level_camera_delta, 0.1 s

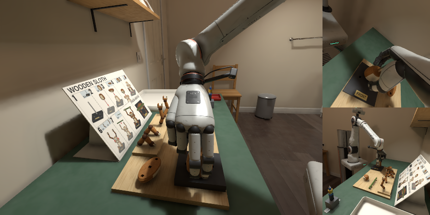R 84 278 339, -1 100 0, -19 -1 -98, 69, tips 21 21 177, 34 111 178, 9 112 178, -14 58 89, -31 56 82. Camera 360, -2 35 94, 100 6 0

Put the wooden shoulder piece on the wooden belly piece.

R499470500500506500502t501499500i499501500m500500500r500499504l501500502
